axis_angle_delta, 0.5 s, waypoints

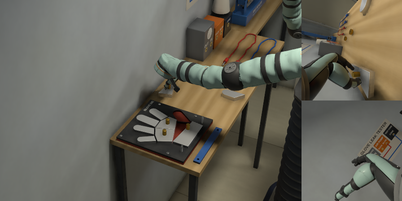R 480 -73 481, 59 79 17, 81 -59 -5, 81, tips 13 -10 103, 18 89 104, 3 89 105. L 640 130 35, 43 -9 -90, 20 98 0, 16, tips 13 -19 104, 13 -60 105, 6 -36 63. Base. Camera -44 1471 1096, 40 -69 -60, -87 -49 -2

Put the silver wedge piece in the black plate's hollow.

right position: 0.0 0.0 0.0
left position: -0.1 0.0 -0.1; rotation: 0.81 -0.58 0.11 0.2; gripper: 1.0; thumb: 0.0 -0.4 0.1; index: 0.0 0.5 0.0; middle: 0.0 0.0 0.0
base: 0.0 0.0 0.0
